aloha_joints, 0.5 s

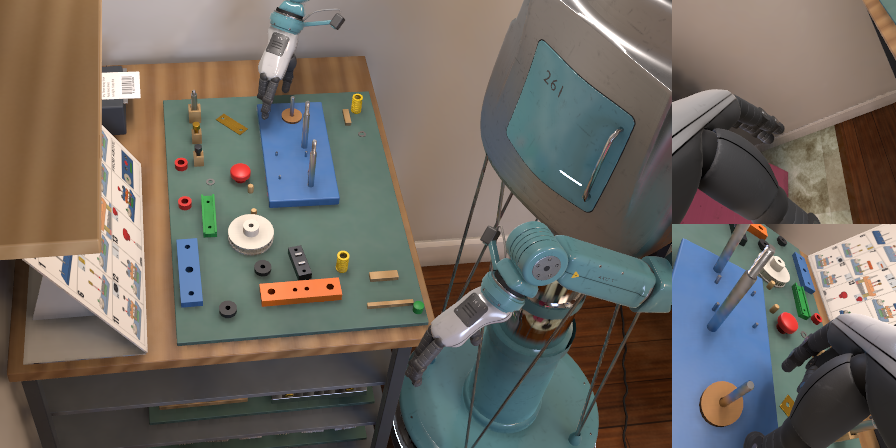R joints -26 51 20 78 99 -53 -75, 284 -534 855, 3 2 -100, 85 53 3, 46, tips 16 6 122, 15 90 126, 6 43 75. L joints 0 6 -25 120 -12 -81 25, 390 124 921, 0 0 -100, -100 0 0, 96, tips 15 12 123, 21 -106 124, 4 -106 125. Torso joints 428. Base. Camera 1028 626 2105, -41 -51 -76, -83 55 8
[0.003, 0.104, -0.441, 2.088, -0.204, -1.417, 0.439, 1.00, 0.015, 0.012, 0.123, 0.021, -0.106, 0.124, 0.004, -0.106, 0.125, -0.461, 0.891, 0.343, 1.358, 1.724, -0.922, -1.309, 0.48, 0.016, 0.006, 0.122, 0.015, 0.090, 0.126, 0.006, 0.043, 0.075, 0.428, 0.000, 0.000, 0.000]

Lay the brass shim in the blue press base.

[0.002, 0.105, -0.441, 2.090, -0.204, -1.417, 0.439, 1.00, 0.015, 0.012, 0.123, 0.021, -0.106, 0.124, 0.004, -0.106, 0.125, 0.029, 0.853, 0.085, 0.906, 1.610, -0.876, -1.263, 0.27, 0.016, 0.018, 0.107, 0.017, 0.072, 0.107, 0.006, 0.043, 0.075, 0.428, 0.000, 0.000, 0.000]
